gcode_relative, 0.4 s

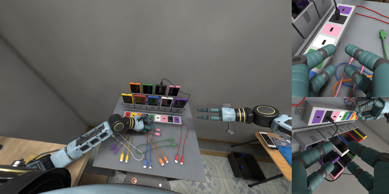R 444 -248 175, 24 85 -47, -49 52 69, 21, tips 19 -18 131, 19 19 131, -19 18 131, -19 -18 131. L 410 12 67, 37 -74 -57, -92 -38 -10, 13, tips 19 14 131, 19 -15 131, -19 -14 131, -19 14 131. Base. Camera 130 8 621, 66 9 -75, 13 -99 0

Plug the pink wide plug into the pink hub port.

T1 G91 G1 X-13.5 Y-21.0 Z-5.4 A4.7 B-0.6 C2.8 S20.6
T2 G91 G1 X-0.8 Y-4.1 Z-10.8 A-0.2 B1.7 C1.6 S12.7
